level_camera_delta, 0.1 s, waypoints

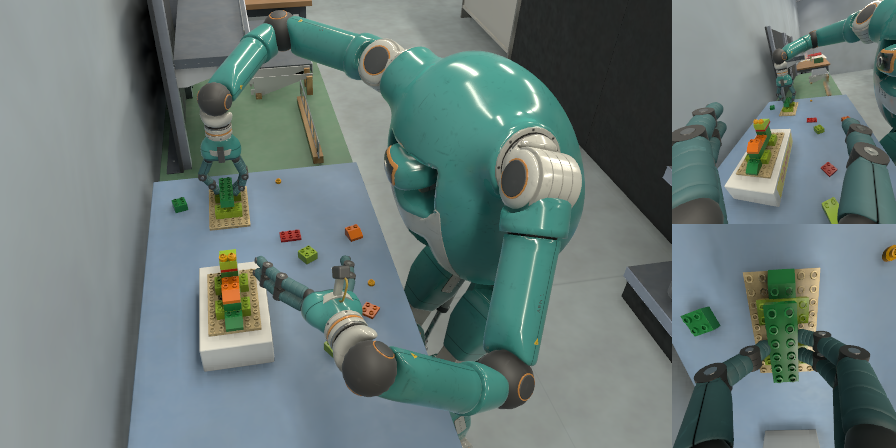R -265 846 1190, -1 100 0, 99 1 17, 25, tips 0 -22 144, 12 20 146, -12 20 146. L -51 663 717, -40 7 91, 90 24 37, 126, tips 0 75 145, 12 -74 147, -12 -74 147. Base. Camera 907, 0 63 78, 100 0 0

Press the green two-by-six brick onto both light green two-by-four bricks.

R501509501500502497486t500528486i500475490m500476490 L500500500 B500500500
